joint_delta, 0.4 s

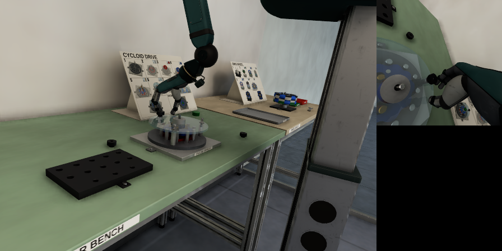R joints -2 80 121 -60 -24, 432 10 88, 10 -24 -97, 94 35 0, 30, tips 15 24 124, 24 69 125, 6 69 125. Torso joints 980. Base. Camera 16 809 297, 36 -89 -27, -91 -41 12

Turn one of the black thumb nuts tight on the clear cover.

R444491475534500501t500501500i500500500m500500500 B500500500
